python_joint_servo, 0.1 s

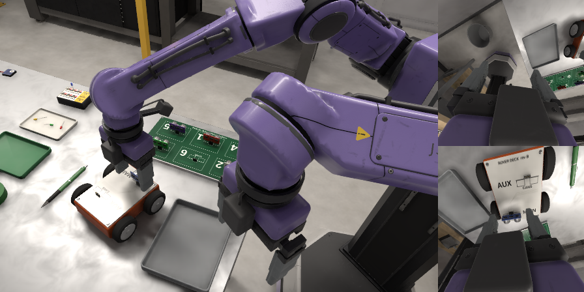R joints 126 -2 -25 70 45 -73 -24, 600 -372 97, -1 0 -100, 31 -95 0, 63. L joints 121 -11 62 46 -10 -109 84, 552 -72 236, 0 0 -100, 0 -100 0, 94. Torso joints 657. Camera 732 68 639, -43 -55 -72, -82 57 6
right.servo_j([2.200, -0.038, -0.441, 1.220, 0.781, -1.271, -0.416])
right.gripper.move(0.063)
left.servo_j([2.115, -0.188, 1.076, 0.809, -0.174, -1.902, 1.467])
left.gripper.move(0.094)
torso.move(0.657)

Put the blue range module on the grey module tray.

right.servo_j([2.170, -0.037, -0.436, 1.224, 0.779, -1.232, -0.434])
right.gripper.move(0.058)
left.servo_j([2.115, -0.187, 1.076, 0.810, -0.174, -1.902, 1.467])
